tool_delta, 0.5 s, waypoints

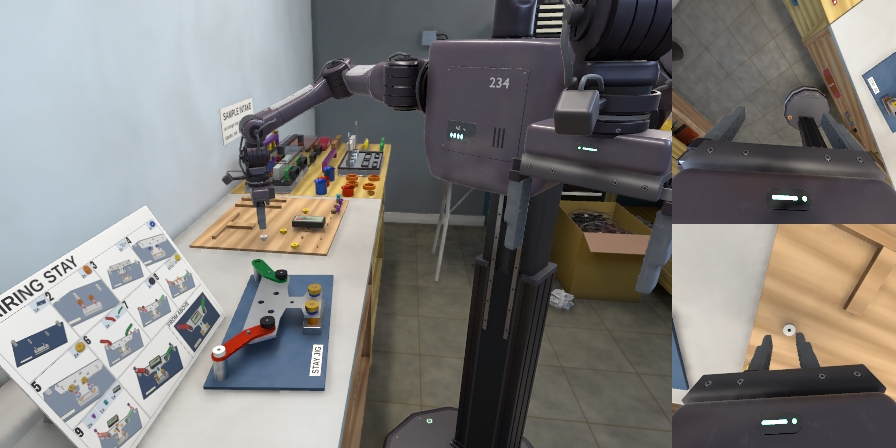R -234 507 1233, 1 100 0, -26 0 97, 34. L 226 193 376, 0 100 0, -67 0 74, 110. Base. Camera 1441, -1 39 92, 100 2 0

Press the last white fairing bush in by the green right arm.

R497510502500500501500 L500500500500500500500 B500500500
